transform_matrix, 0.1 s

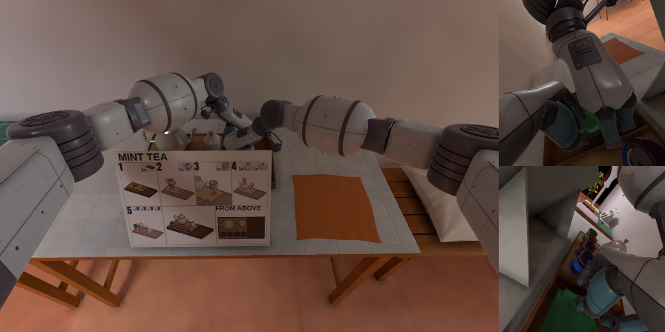R 727 43 72, 10 5 -99, 4 100 6, 24, tips 21 35 153, 30 80 154, 6 80 155. L 795 44 74, -11 12 -99, -6 99 12, 25, tips 21 -36 153, 30 -81 154, 5 -81 155. Base. Head 0 49. Camera 135 0 723, 66 0 -75, 0 -100 0
right matrix: -0.994 0.044 0.100 0.727 0.050 0.997 0.054 0.043 -0.097 0.058 -0.994 0.072; gripper: 0.024; thumb: 0.021 0.035 0.153; index: 0.030 0.080 0.154; middle: 0.006 0.080 0.155
left matrix: -0.992 -0.060 -0.107 0.795 -0.073 0.990 0.117 0.044 0.099 0.124 -0.987 0.074; gripper: 0.025; thumb: 0.021 -0.036 0.153; index: 0.030 -0.081 0.154; middle: 0.005 -0.081 0.155
base: 0.000 0.000 0.000
head: -0.001 0.849

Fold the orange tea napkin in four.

right matrix: -0.994 0.044 0.098 0.727 0.049 0.997 0.054 0.044 -0.096 0.058 -0.994 0.086; gripper: 0.025
left matrix: -0.992 -0.061 -0.109 0.795 -0.073 0.991 0.116 0.044 0.101 0.123 -0.987 0.088; thumb: 0.021 -0.035 0.153; middle: 0.006 -0.081 0.155
